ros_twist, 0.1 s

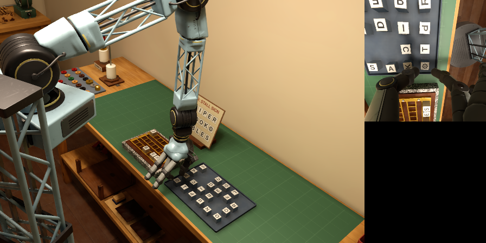R 468 -263 63, -4 3 -100, -89 46 5, 28, tips 0 -27 176, 30 124 157, 0 25 179, -30 123 159. Camera -579 -743 1094, 76 34 -56, 44 -90 5

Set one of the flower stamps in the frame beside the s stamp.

twist: {linear: {x: -0.009, y: -0.009, z: -0.006}, angular: {x: 0.00, y: 0.00, z: 0.00}}
gripper: {position: 0.029}
thumb: {thumb_x: 0.000, thumb_y: 0.000, thumb_z: 0.000}
index: {index_x: 0.000, index_y: 0.000, index_z: 0.000}
middle: {middle_x: 0.000, middle_y: 0.000, middle_z: 0.000}
ring: {ring_x: 0.000, ring_y: 0.000, ring_z: 0.000}
